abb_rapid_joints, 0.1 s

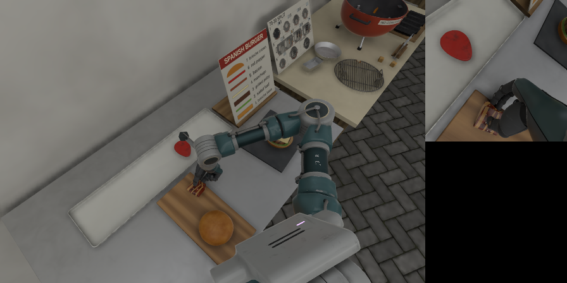R joints 94 58 -106 122 80 -81 148, 437 -155 37, -3 53 -85, 13 -84 -53, 20, tips 15 29 124, 24 65 125, 6 63 125, -10 40 66, -21 39 60. Torso joints 676. Base. Camera 127 94 878, 40 -40 -83, -66 -75 4
MoveAbsJ [94.0,57.6,-105.8,121.9,80.0,-81.5,147.9], vmax, fine, tool0;
g_MoveTo 19.8;
Set_thumb [15.2,29.3,124.5];
Set_index [23.6,65.4,125.1];
Set_middle [6.3,63.0,125.4];
Set_ring [-9.9,40.1,66.2];
Set_little [-21.4,39.2,60.0];
Set_torso [676.1];
Set_base [0.0,0.0,0.0];

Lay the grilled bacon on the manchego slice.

MoveAbsJ [95.4,55.5,-107.6,122.4,78.1,-83.9,150.8], vmax, fine, tool0;
g_MoveTo 12.6;
Set_thumb [15.3,33.3,124.5];
Set_index [23.6,61.4,125.1];
Set_middle [6.3,58.0,125.4];
Set_ring [-10.6,40.1,65.8];
Set_little [-21.0,39.3,60.4];
Set_torso [675.0];
